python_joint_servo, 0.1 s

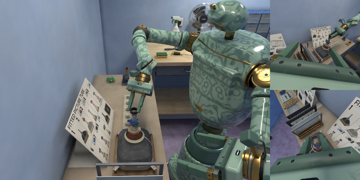R joints 109 24 -103 103 -128 52 34, 552 34 1083, 51 50 -70, 71 -70 2, 32. L joints 56 34 25 82 141 -141 -173, 533 393 1210, 49 -81 -31, -87 -50 -7, 110. Torso joints 338. Base. Camera 798 645 1620, -32 -77 -56, -92 38 -1
right.servo_j([1.904, 0.415, -1.796, 1.799, -2.231, 0.901, 0.602])
right.gripper.move(0.032)
left.servo_j([0.981, 0.595, 0.432, 1.435, 2.455, -2.458, -3.014])
left.gripper.move(0.110)
torso.move(0.338)
base.move(0.000, 0.000, 0.000)

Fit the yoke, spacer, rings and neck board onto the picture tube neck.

right.servo_j([1.896, 0.418, -1.798, 1.802, -2.243, 0.896, 0.608])
right.gripper.move(0.022)
left.servo_j([0.981, 0.595, 0.433, 1.433, 2.455, -2.459, -3.015])
